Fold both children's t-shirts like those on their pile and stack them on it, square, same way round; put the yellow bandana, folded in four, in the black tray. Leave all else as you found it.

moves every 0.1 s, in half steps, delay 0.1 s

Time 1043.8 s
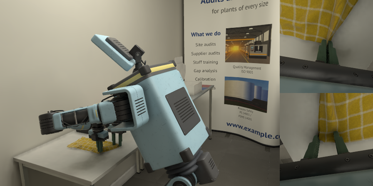C511 R456652611496599488414503550036e500597683 L433648585500600508586504450003e394581517

hold
hold
R502504502502500502500
R502504502503500506500
R502504500503500506500
R500506500505502505500e496496501
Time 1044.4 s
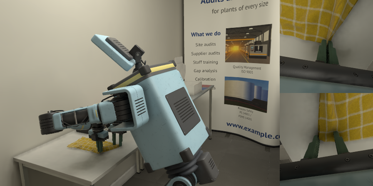C511 R456652611493599489414499550036e500597683 L433648585500600508586504450003e394581517

R500504500
hold
hold
R500504500500500500497
hold
hold
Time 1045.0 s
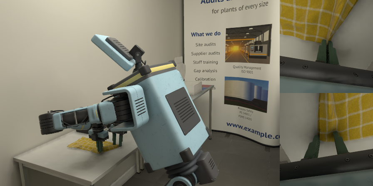C511 R456652611491599491414497551033e500596683 L433648585500600508586504450003e394581517

R502504500500500500497
hold
R502504500500500498497
hold
R500504500500500500497
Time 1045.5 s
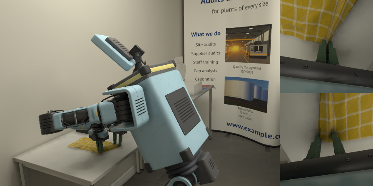C511 R456652611491599491414497551027e500596683 L433648585500600508586504450003e394581517

hold
R502504500498500498497
hold
R502504502500500500497
hold
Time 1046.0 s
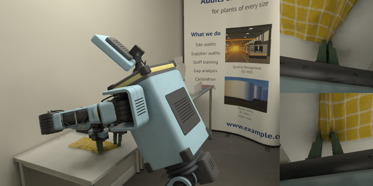C511 R456652611491599491414497551019e500596683 L433648585500600508586504450003e394581517

R502504500500500498497
hold
R500504500500500498497
hold
R502504500500500500497
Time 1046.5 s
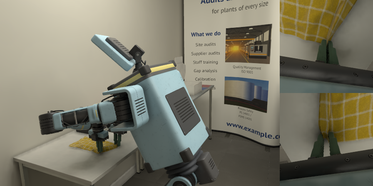C511 R456652611491599491414497551014e500596683 L433648585500600508586504450003e394581517

hold
R502504502500500500497
hold
R502504500500500498497
hold
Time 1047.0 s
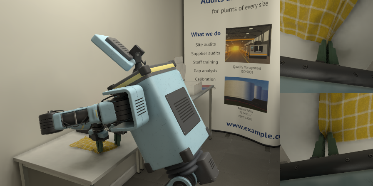C511 R456652611491599491414497551004e500596683 L433648585500600508586504450003e394581517

hold
R500504502
R498504502
hold
R496504503
R496504503
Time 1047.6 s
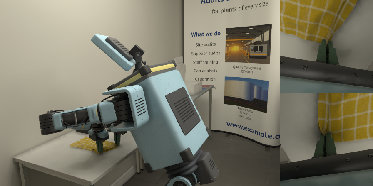C511 R456652611491599491414497551003e500596683 L433648585500600508586504450003e394581517

R495504505
hold
R497504505
R496504503
R494504503
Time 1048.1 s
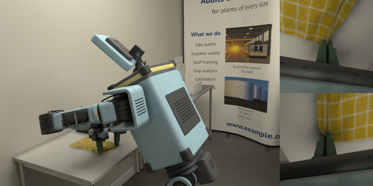C511 R455652612492599491414498551003e500596683 L433648585500600508586504450003e394581517

R494504503
R495504505
hold
R496504503
R496504503
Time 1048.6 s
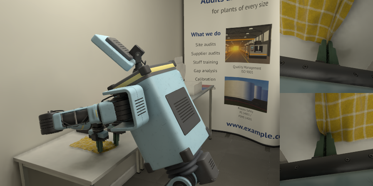C511 R454652612492599491414498551003e500596683 L433648585500600508586504450003e394581517

R495504505
R495504505
hold
R496504503
hold
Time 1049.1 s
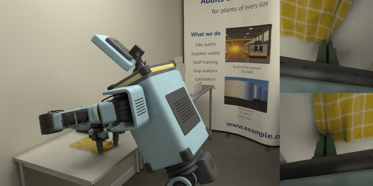C511 R453652613492599491414498551003e500595683 L433648585500600508586504450003e394581517

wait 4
R500504500500500500497
hold
hold
R500504502500500500504
R498500502 L500496500
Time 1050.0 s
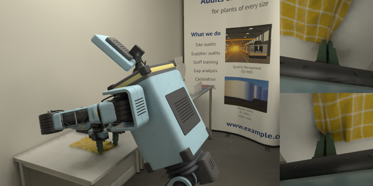C511 R453652613491599491414497551003e500595683 L433648585500600508586504450003e394581517

R498496500502500502500 L498492500
R498488500 L498486502
R498482500502500502500 L498484502500500502500
R496478501502500502500 L498480502
R494476501502500502500 L496476503502500502500
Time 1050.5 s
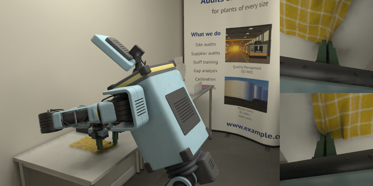C511 R452648613490599492414495551003e498594683 L433645586499600508586505450003e393579517

R494472501503500504500 L496472503502500502500
R494468501505500503500 L496470503503500504500
R492464501505500503500 L494466503
R490462504503500504500 L491464506503500504500
R490462504503498504500 L491464506503500504500
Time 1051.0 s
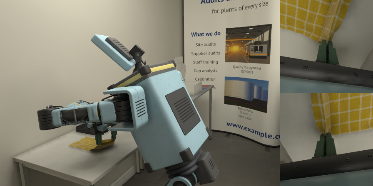C511 R450639614487599495414491551003e496589683 L431636587497599511586508450003e393574516

R488460504 L491462506503500504500
R487458504503500504500 L490462504503500504500
R487460506 L488462504503500504500
R487460506503500504500 L487462506503500504500
R487460506503500504500 L487462506501500504500
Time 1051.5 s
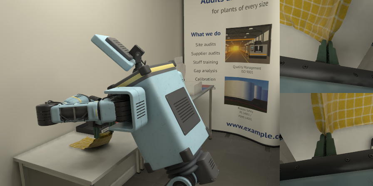C511 R447628615484599497414487550003e493583683 L429626588493599513586512450003e392568516

R487460506503500504500e492470501 L487462506503500504500e498470500
R485462508503500504500 L487462506503500504500
R485462507503500504500 L487462504503500504500
R485460507501500504500 L487462504503500504500
R485460507501500504500 L485464507503500504500
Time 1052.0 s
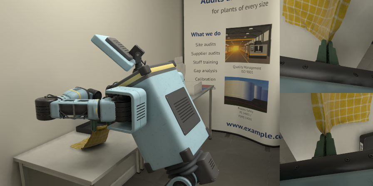C511 R443618617481598499415484550003e491576684 L425615589490598515585517450003e392562515

R485460508503500504500 L485462507503500504500
R485460508503500504500 L487462506503500504500
R485460507503500504500 L487462506503500504500
R485460507503500504500 L487464506503500504500
R485460507503500504500 L487462506503500504500
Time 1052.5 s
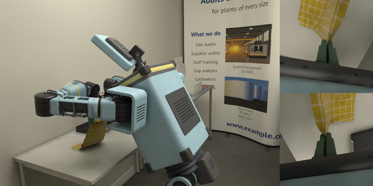C511 R439607619477597501415480549003e490570683 L421605591487597518585521451003e392556514

R487460506503500504500 L487462506503500504500
R487460506503500504500 L487462506503500504500
R487460506503500504500 L487462506503500504500e503472495
R487460506 L489462506e504474499
R487460506503500504500 L489462506502500502500e502482498
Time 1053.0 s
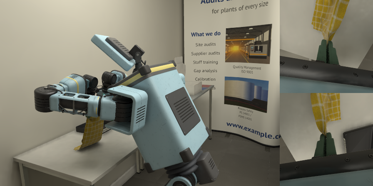C511 R436596620475597503416476549003e488564682 L418595593484597520584524451003e393550513

R487462506503500504500e498472498 L489464506503502504500e502482498
R485460507503500504500e502460500 L487462506
R485460507501500504500e506452499 L487462506503500504500
R487460506501500504500e506454497 L489462506
R489460506503500504500e501468496 L489462506503500504500
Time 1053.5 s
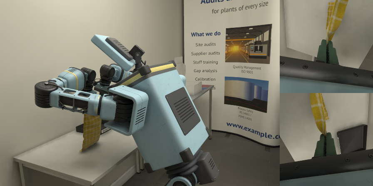C511 R432585622471596504417473549003e489553682 L415584594482596522583527451003e394545513

R489464506503500504500 L489468506503500504500
R489466506 L489470506
R490472504500500502500 L490474504502500502500
R492474503502500502500 L492476503
R492478503503500504500 L492480503
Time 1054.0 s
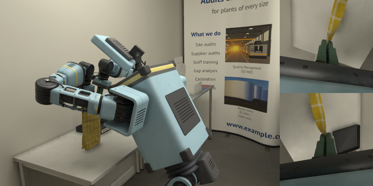C511 R429577623469595506417470548003e488549680 L412577595480595524582530452003e395542513

R494482503 L494484503500500502500
R494486503e504486499 L496486503
R496490501e506480499 L496490503
hold
hold
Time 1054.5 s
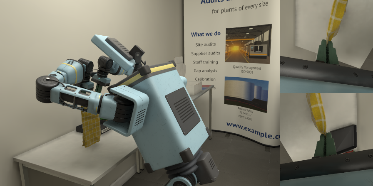C511 R428573624468595507418469548003e489545680 L411574596479595524582531452003e396541514

L500500500
hold
hold
hold
hold
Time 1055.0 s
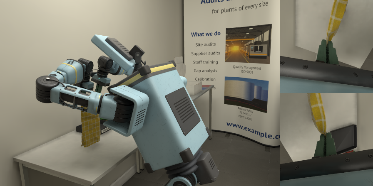C511 R428573624468595506418469548003e489545680 L411573596479595524582531452003e396541514

hold
hold
hold
hold
hold
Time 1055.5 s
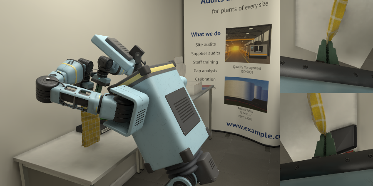C511 R428573624468595506418469548003e489545680 L411574596479595524582531452003e396541514

hold
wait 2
B500499500
B500497500
B500493500
B500488500
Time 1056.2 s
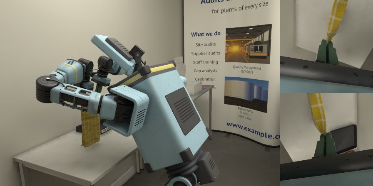C511 R428573624468595507418469548003e489545681 L411574596479595524582531452003e396541515

B500483500
B501479500
B501475500
B501472500
B500469500
